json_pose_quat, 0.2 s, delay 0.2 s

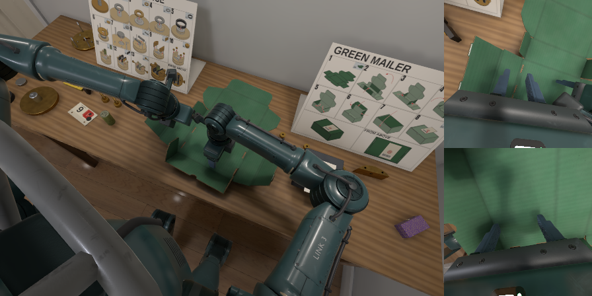R 425 -31 23, 0 0 -100, 100 -8 0, 78. L 465 110 102, 40 1 -91, -1 -100 -1, 34. Base. Camera 166 -127 648, 41 14 -90, 37 -93 3
{"right": {"position": [0.425, -0.031, 0.023], "rotation": [0.001, -0.736, -0.677, 0.000], "gripper": 0.078}, "left": {"position": [0.465, 0.110, 0.102], "rotation": [0.004, -0.978, 0.004, -0.207], "gripper": 0.034}, "base": [0.000, 0.000, 0.000]}

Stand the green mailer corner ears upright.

{"right": {"position": [0.424, -0.030, 0.010], "rotation": [0.000, -0.732, -0.682, 0.000]}, "left": {"position": [0.517, 0.109, 0.107], "rotation": [0.005, -1.000, 0.007, -0.029]}}
